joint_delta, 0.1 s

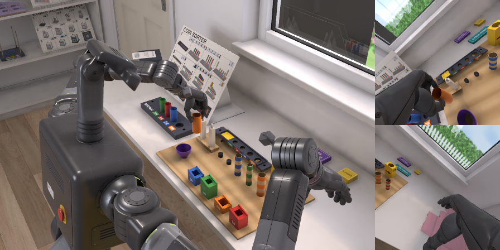R joints 94 85 -50 117 -93 90 -149, 419 -396 274, 0 0 -100, 100 0 0, 96, tips 15 -12 123, 21 106 124, 4 106 125, -13 107 122, -28 104 102. L joints 101 61 -84 121 63 -78 61, 503 236 148, 0 0 -100, -100 0 0, 16, tips 15 -25 124, 15 -68 125, 7 -45 64, -10 -42 58, -22 -41 53. Torso joints 188. Base. Camera -201 -881 985, 43 72 -55, 85 -53 -3

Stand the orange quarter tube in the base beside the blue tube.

R497501498501498497500500 L490572516464533542398485t500490498i501509498m500500499r500499498l500500499 T502 B500500500
